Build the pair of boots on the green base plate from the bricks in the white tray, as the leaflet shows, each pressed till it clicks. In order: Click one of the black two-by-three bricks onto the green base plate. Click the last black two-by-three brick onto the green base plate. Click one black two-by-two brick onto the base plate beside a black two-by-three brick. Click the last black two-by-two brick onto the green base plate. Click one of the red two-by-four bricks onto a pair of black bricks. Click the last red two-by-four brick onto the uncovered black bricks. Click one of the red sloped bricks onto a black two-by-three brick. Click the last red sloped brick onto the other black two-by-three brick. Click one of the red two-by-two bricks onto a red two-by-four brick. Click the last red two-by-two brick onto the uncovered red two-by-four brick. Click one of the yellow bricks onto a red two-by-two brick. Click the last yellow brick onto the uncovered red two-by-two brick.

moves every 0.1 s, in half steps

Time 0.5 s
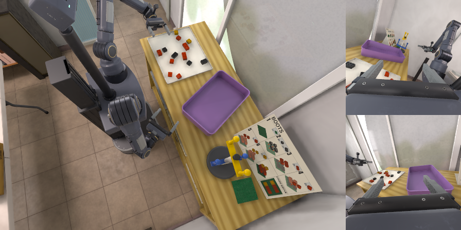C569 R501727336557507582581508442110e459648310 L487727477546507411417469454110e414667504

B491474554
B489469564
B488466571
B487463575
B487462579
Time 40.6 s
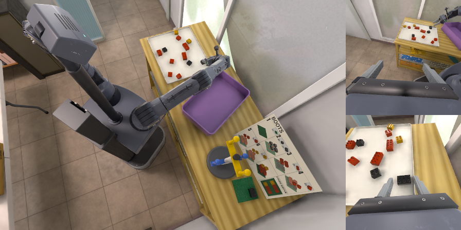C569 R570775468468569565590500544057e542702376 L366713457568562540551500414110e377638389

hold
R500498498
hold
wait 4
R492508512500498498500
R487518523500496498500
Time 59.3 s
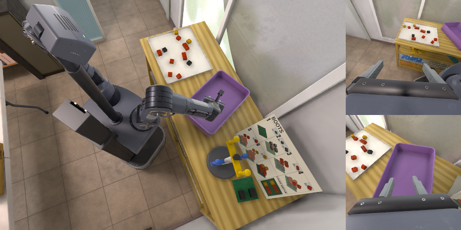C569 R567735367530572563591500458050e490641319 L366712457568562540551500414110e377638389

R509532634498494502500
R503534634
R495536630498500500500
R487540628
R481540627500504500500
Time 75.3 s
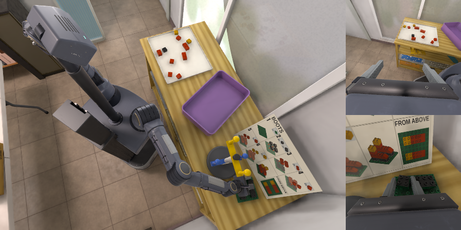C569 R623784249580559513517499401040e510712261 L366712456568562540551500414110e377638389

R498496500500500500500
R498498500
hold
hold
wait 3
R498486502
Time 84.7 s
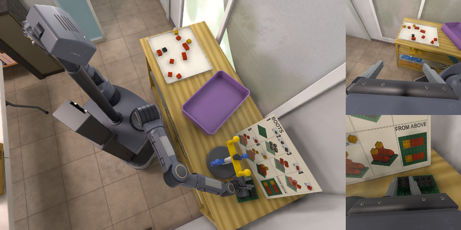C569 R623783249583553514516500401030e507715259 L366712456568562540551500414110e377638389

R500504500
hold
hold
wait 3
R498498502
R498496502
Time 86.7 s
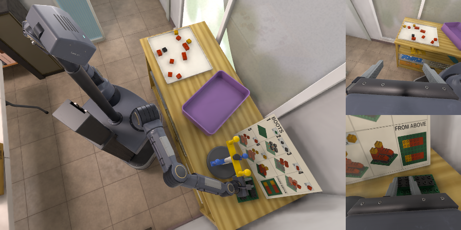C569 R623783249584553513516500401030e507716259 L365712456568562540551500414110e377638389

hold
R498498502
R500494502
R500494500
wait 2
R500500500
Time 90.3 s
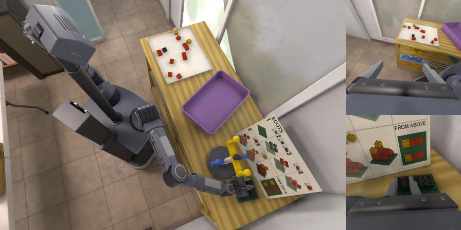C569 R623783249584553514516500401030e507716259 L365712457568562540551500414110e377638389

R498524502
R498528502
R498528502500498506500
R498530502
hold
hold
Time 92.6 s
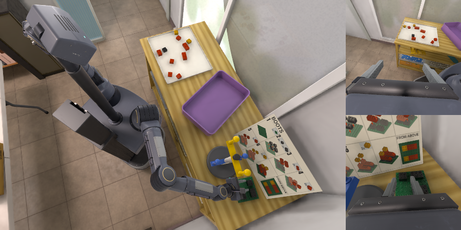C569 R608769245584553514517500401038e493704255 L366712456568562540551500414110e377638389

R395412472500494498509e400436496
R381398483500492496500
R376394501502490494512
R381398527502490494500
R382398549502490494500
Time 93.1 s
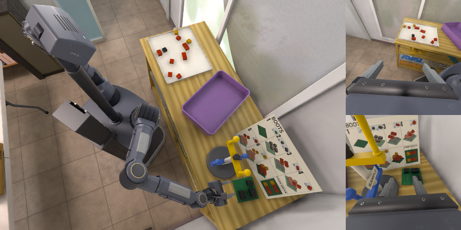C569 R577744245584550520523500403050e464686259 L366712456568562540551500414110e377638389

R389402578502488494500
R404410598502486494500
R423418623502484496500e409446570
R442430642502484498500
R470450655500484500500
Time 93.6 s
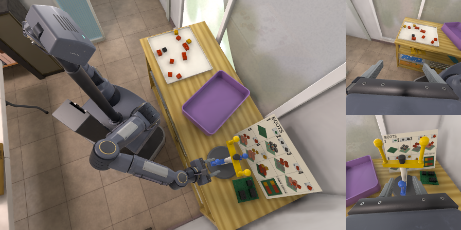C569 R557724273583547530534500406050e439670276 L365712456568562540551500414110e377638389

R492466660500482502500
R511480667500482504500
R523490665498484506500
R533500663498486508500e559458518
R538506660498486508500e577460515
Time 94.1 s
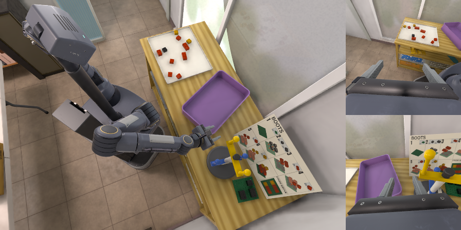C569 R561720315576552539546500411050e444658286 L365712457568562540551500414110e377638389

R539512662496488508500e595458518
R536518660496490506500e607458528
R531520663496490506500e616458541
R524524659498492506500
R512524661498494504500
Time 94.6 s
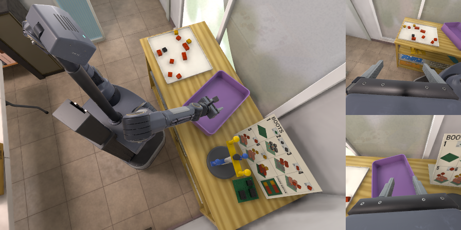C569 R569726356568559543553500415050e472647296 L365712457568562540551500414110e377638389

R499526662498496504500
R484526657
R470528655
R454530654500500500500
R442532648500502500500
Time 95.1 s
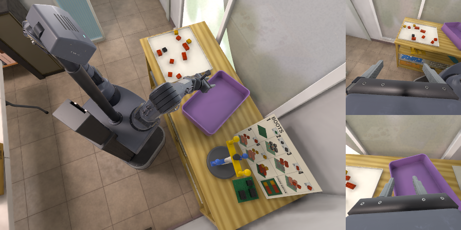C569 R562734397567561543554500416050e496642321 L366712457568562540551500414110e377638389

R430534643502504498500
R424536639502504498500
R419538631502504498500
R413542629502504498500
R409546626
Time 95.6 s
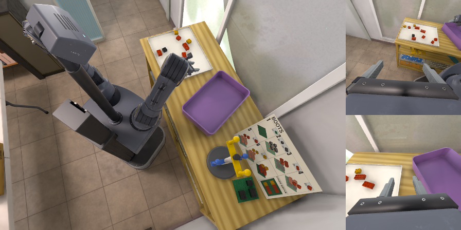C569 R542745432570559541550500414050e505647356 L366713457568562540551500414110e377638389

R407550626500502498500
R407550620
R405554618e449562626
R405556616502500500500
R403556616
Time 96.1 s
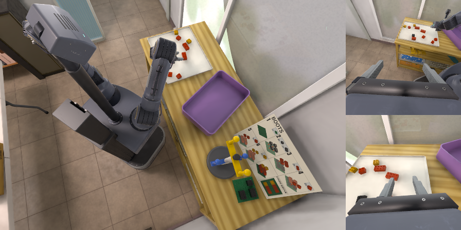C569 R518759463571559540549500413050e495662390 L365713457568562540551500414110e377638389

R401558616500498502500
R401558612500496502500
R402556608500494502500
R410552598500494502500
R427542581502494502500
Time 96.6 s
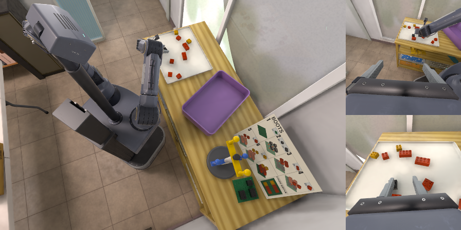C569 R493774491569560541551499414050e479686411 L365713457568562540551500414110e377638389

R448528558
R471512531502496500500
R490502512
hold
hold
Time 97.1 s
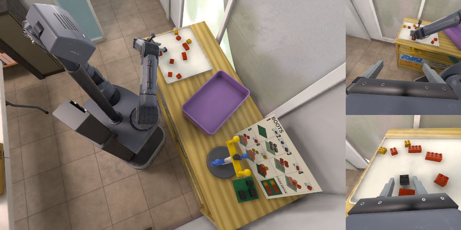C569 R488777497568560542553500415050e474694415 L365713457568562540551500414110e377638389

hold
hold
R502498496
R502498494
hold
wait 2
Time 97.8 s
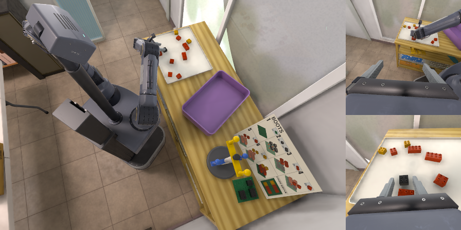C569 R488777497568560543553500415050e474694415 L365713457568562540551500414110e377638389

R514506505
R528516511500502500500
R529528513
R522532509
R512532504
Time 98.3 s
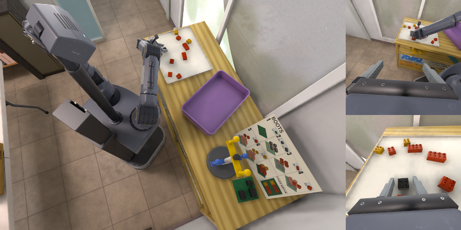C569 R493783499568560542552500415050e475699416 L365713457568562540551500414110e377638389

R506524500
R502512500
hold
hold
R500498496500500502460
R500498496500500502460
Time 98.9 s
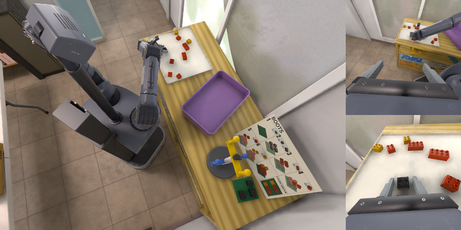C569 R493785500568560542552500415050e476702417 L365713457568562540551500414110e377638389

R500498498500500500460
R500498498
R500498498500500500464
hold
hold
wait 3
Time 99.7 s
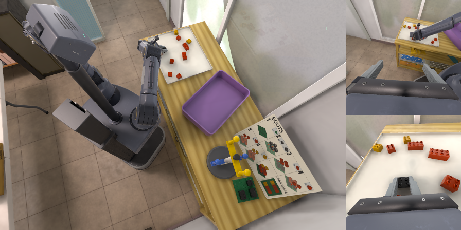C569 R493785500568561542552500415030e476702417 L365713457568562540551500414110e377638389

R500476496
R500454496
R498438496
R502436492
R513436477
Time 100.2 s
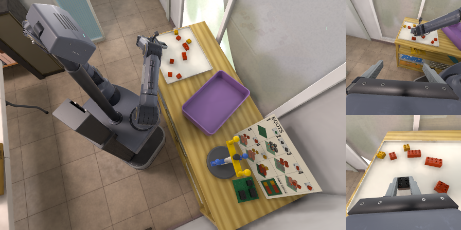C569 R494773499568561542553500415030e477694415 L365713457568562540551500414110e377638389

R530436457
R553430428500498498500
R574424405
R585426389500498500500
R589430381500498500500e558400400
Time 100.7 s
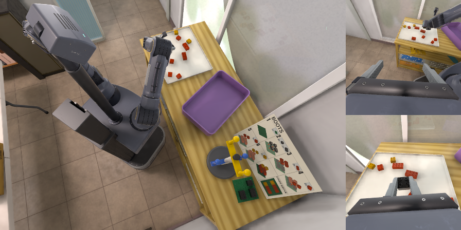C569 R510755478567560544554500416030e490671400 L365713457568562540551500414110e377638389

R589440381500498500500e550412394
R589444380500496500500
R591450376
R593454370498496502500
R591462370498496502500
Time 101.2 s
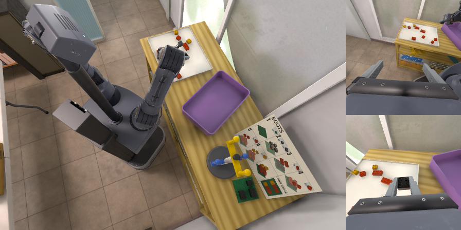C569 R532742446565561546558500418030e502651369 L365713457568562540551500414110e377638389

R587468367498496504500
R584474363496496504500
R582478363496496504500
R578484361496496504500
R572486355496498506500
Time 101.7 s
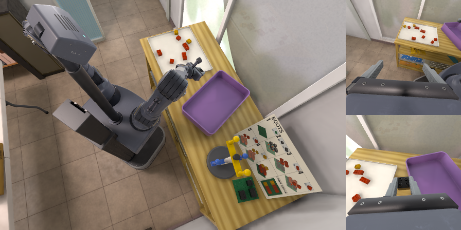C569 R554737411561564547561500421030e502643334 L366713457568562540551500414110e377638389

R562488354496498506500
R554488354
R544486354498500502500
R534484355
R522480353500502498500
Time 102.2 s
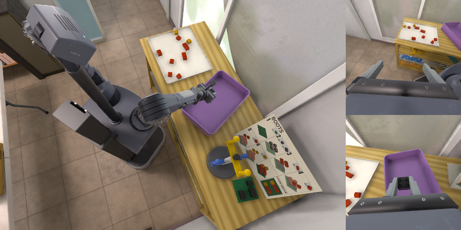C569 R565733373559566546561500421030e486642311 L366712457568562540551500414110e377638389

R510478348502504496500
R498474346504504494500
R492470346504506492500
R484468343506508490500
R480468345506510490500
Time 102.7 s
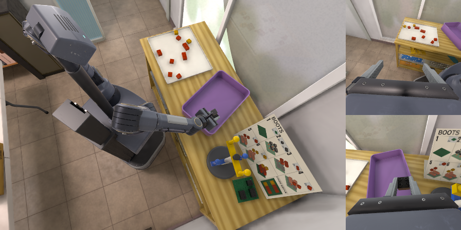C569 R563725333566559546557500418030e463644303 L365712457568562540551500414110e377638389

R478470347506510490500e443514484
R478474345506510490500
R482480345506512490500
R488488341506514490500
R499502336504516492500e508526448
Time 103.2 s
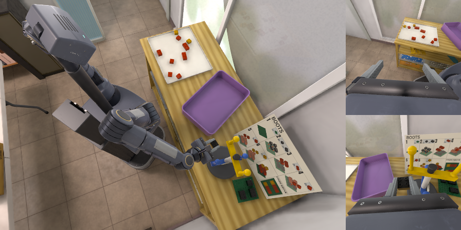C569 R558720292576550542548500412030e454648297 L365713457568562540551500414110e377638389

R508516340502516494500e519536433
R526534347500518498500e525550417
R542552354498518502500e536562409
R563572366496520506500e554570410
R577586387496520508500
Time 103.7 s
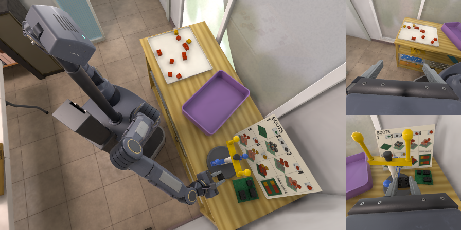C569 R567733254581550530535500406030e461662276 L365712456568562540551500414110e377638389

R590598412496518510500
R599608432496518512500
R608612460496518512500
R609612484496516510500
R598600506496514506500
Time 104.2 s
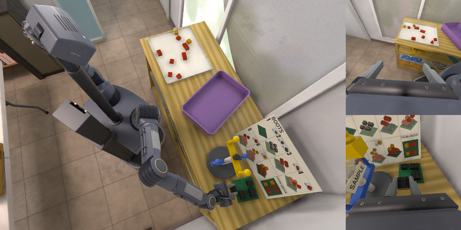C569 R591762242579558519522501403030e484683261 L366712456568562540551500414110e377638389

R583582517496512504500
R563560523498510504500
R547540520
R526518511
hold
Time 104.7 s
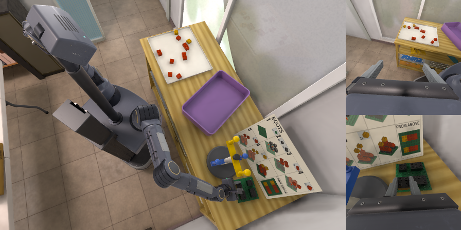C569 R603774245579560514517500401030e497694260 L366712456568562540551500414110e377638389

hold
hold
R500498502
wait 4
R500498502
hold
R498498504
R498498504
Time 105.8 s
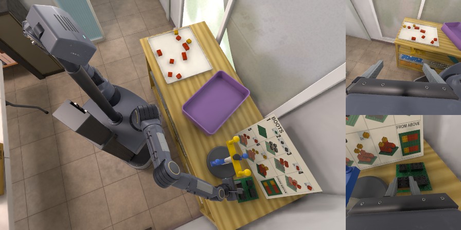C569 R603774245579560514517500401030e497694260 L366712456568562540551500414110e377638389

hold
hold
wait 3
R514514505
R526530507
R526538507
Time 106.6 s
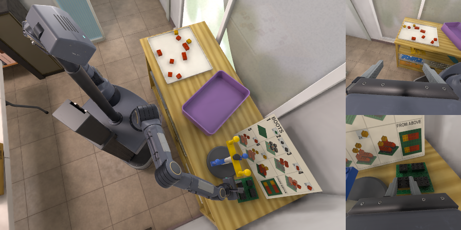C569 R606777246579560514517500402030e499697260 L366712456568562540551500414110e377638389

R516532505
R508522504
R502512502
hold
hold
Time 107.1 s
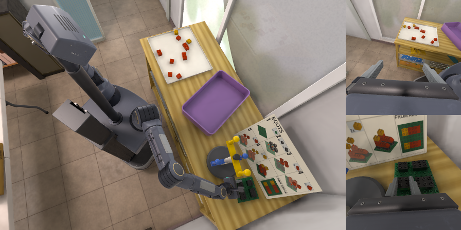C569 R608783246579560514517500401030e502702259 L366712456568562540551500414110e377638389

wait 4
R498500500
hold
hold
hold
R500500502
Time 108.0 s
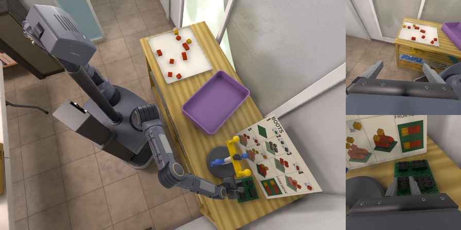C569 R608783246579560514517500401030e502702259 L366712456568562540551500414110e377638389

R500502502
R500504502
R498504502
hold
hold
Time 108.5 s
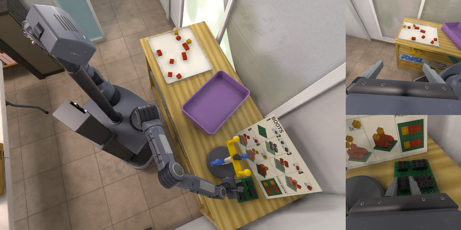C569 R608784246579560514517500401030e502703259 L366712456568562540551500414110e377638389

hold
R500502500
R500504500
hold
R498506502
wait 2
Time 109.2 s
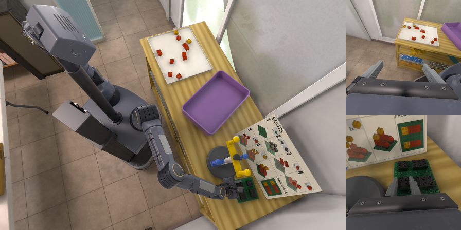C569 R608784246579560514517500401030e501703258 L365712456568562540551500414110e377638389

R498510502
R498514502500500504500
R498520502
R498522502
R498524502498500504500
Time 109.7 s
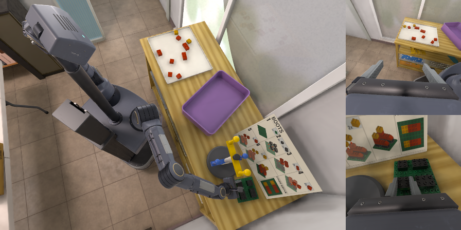C569 R608785246579560514517500401030e502704259 L365713457568562540551500414110e377638389

R498528502
hold
hold
R498516502
R498504502500500502510
R500500502500500500508
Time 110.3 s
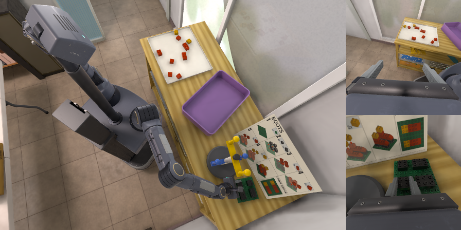C569 R608785246578561514517500401030e502703259 L365713456568562540551500414110e377638389

hold
R500500502
hold
hold
hold
hold
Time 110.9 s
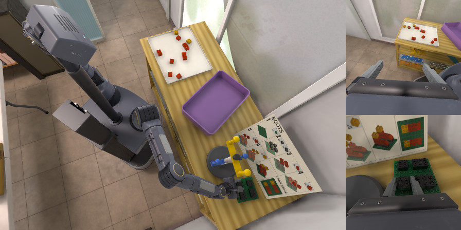C569 R608785246578561514517500401038e502703259 L366712456568562540551500414110e377638389

R484484499
R468468497
R456456494
R452454494500500500507
R438452495500498500500
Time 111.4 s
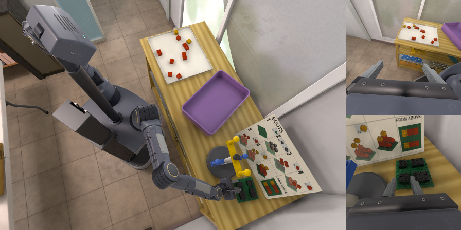C569 R600778245578561513517500401038e494696258 L366712456568562540551500414110e377638389

R420450499500494500519
R396440504500492500500
R378430509500490500524
R371422523500490498500
R376418539502490496511
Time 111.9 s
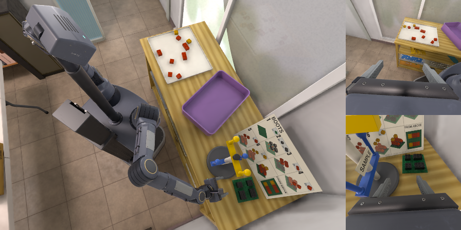C569 R573762247578560518523499403072e471679262 L366712456568562540551500414110e377638389

R385414561502490494500
R397412580502490494500
R420414601502490494500
R443418618502490494500
R473430635502488496500
